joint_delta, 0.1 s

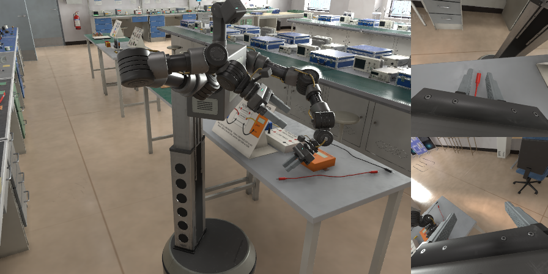R joints 42 115 -19 144 -47 -6 -41, 413 -449 458, 82 8 -57, 6 -100 -6, 110. L joints 80 -6 -120 64 -47 50 -163, 406 -72 72, -65 -35 -67, -47 89 -1, 30. Torso joints 816. Base. Camera 526 -1457 838, -32 85 -42, 94 35 -1

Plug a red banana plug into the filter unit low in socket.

L496498497495502500498500 B500500500
